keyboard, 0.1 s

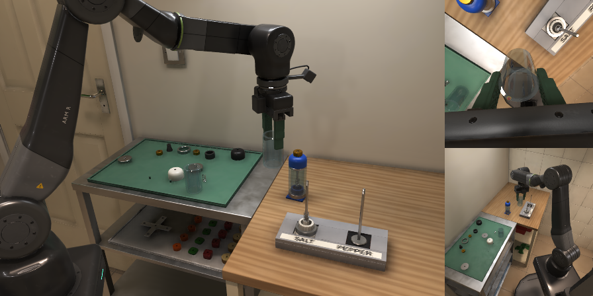R 94 370 814, 0 100 0, 32 0 -95, 48. Base. Camera 603, -3 43 90, 100 7 0

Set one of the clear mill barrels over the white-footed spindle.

> d14 r4 s18 e3 x10
